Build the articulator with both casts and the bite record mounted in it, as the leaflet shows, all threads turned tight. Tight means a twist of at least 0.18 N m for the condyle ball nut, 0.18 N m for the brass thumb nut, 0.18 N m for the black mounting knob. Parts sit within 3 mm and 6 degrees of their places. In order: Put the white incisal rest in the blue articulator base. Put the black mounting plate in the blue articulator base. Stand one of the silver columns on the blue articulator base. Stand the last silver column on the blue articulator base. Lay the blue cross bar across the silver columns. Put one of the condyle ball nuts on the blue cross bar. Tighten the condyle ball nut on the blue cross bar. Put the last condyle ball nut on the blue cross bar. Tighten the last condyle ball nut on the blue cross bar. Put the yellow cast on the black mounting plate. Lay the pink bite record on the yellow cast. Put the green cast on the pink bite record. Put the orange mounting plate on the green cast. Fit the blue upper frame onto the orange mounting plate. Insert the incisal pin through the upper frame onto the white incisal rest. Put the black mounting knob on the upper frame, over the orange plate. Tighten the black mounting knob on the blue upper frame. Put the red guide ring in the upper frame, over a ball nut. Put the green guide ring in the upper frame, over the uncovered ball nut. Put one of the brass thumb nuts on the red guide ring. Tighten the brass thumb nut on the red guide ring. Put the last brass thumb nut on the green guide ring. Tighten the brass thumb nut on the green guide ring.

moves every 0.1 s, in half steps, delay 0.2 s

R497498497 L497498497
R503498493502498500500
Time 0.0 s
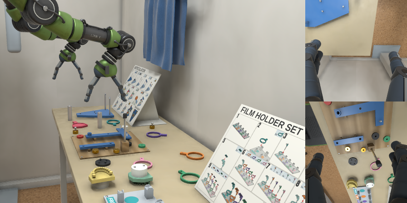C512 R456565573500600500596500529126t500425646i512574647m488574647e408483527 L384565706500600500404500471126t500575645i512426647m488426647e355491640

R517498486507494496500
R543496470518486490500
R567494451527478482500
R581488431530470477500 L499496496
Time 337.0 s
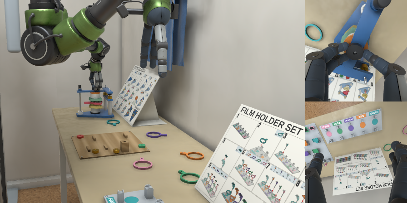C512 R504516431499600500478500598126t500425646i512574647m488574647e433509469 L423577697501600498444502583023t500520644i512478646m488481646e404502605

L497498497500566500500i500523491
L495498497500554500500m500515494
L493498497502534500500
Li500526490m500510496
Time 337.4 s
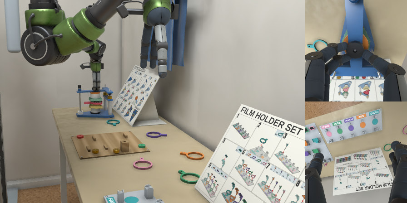C512 R505516431499600500478499598126t500425646i512574647m488574647e433509469 L424577697501600498480502598022t500519644i512476647m488485645e401504601

Lm500507497
hold
hold
Lt500489496i500514496m500503499
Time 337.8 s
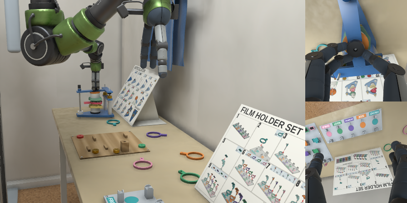C512 R505516431499600500478499598126t500425646i512574647m488574647e433509469 L424577697501600499489501599020t500519644i512477647m488488644e400504600

Lt500501500i500501500m500501500
Lt500501500i500499500m500499500
Lt500502500i500498500m500497500
L491500496t500503500i500497500m500496500
Lt500506501i500495500m500489501
Lt500507501i500497500m500489501
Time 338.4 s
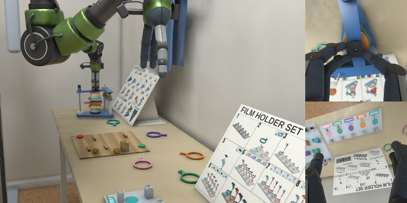C512 R505516431499600500478499598126t500425646i512574647m488574647e433509469 L424577697501600499490501599025t500522644i512474647m488485645e400504599

Lt500504501i500499500m500489501
Li500501500
Lm500498500
Lt500501500m500501500
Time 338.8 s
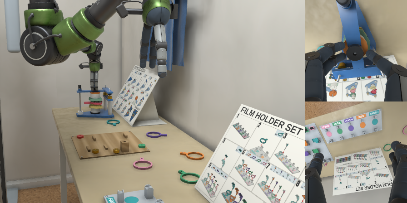C512 R504516431499600500478499598126t500425646i512574647m488574647e433509469 L423577697501600499490501599040t500528645i512471647m488472646e400505599

Lm500502500
hold
hold
L498486498
L498476498
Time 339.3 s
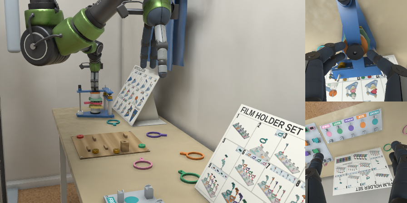C512 R504516431499600500478499598126t500425646i512574647m488574647e433509469 L423577697500600499490501599041t500529645i512472647m488472646e400505599

L500468498
L499470496
L500478498
L498488498
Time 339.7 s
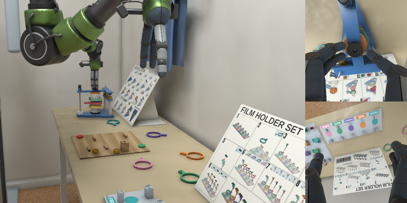C512 R504516431499600500478499598126t500425646i512574647m488574647e433509469 L423574697501600499490501599041t500529645i512472647m488472646e400505599

hold
L498498498
hold
hold
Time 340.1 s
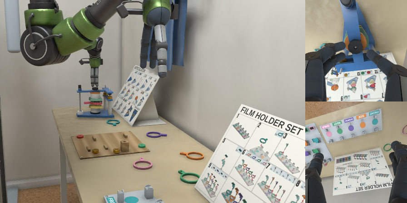C512 R504516431499600500478499598126t500425646i512574647m488574647e433509469 L423571697500600499490501599041t500529645i512472647m488472646e400505598

Lt500506502i500494501m500494502
Lt500521504i500480503m500479504
Lt500532503i500469502m500469502
Lt500537498i500462498m500462498
hold
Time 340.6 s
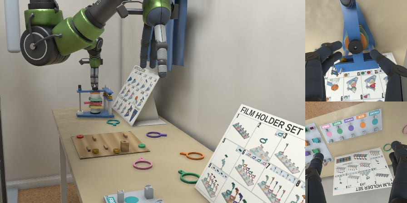C512 R504516431499600500478499598126t500425646i512574647m488574647e433509469 L423571697500600499490501599066t500542649i512460650m488459650e399505598

Lt500515497i500484497m500484497
hold
hold
L510490488500488500500t500496500i500504500m500504500
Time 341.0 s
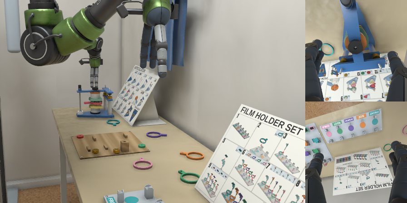C512 R504516431499600500478499598126t500425646i512574647m488574647e433509469 L423571697500600499490501599126t500574646i512427647m488427647e399505598

L523484473500476502500t500488500i500512500m500512500
L542482448500460502500
L556486427500450502500t500490499i500510499m500510499
L564490408500442500500t500490499i500510499m500510499
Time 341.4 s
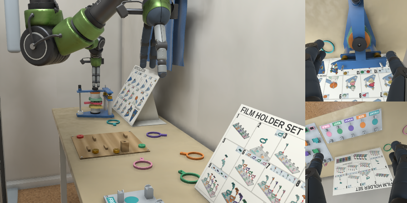C512 R504516431499600500478500598126t500425646i512574647m488574647e433509469 L426570694500600499481501598116t500567646i512434647m488434647e400505597

L566494400500440500500t500489500i500511500m500511500
L564496396500438500500t500488500i500512500m500512500
L558498391500438502500t500488499i500513498m500512498
L554502388498438502500t500489495i500512494m500512494
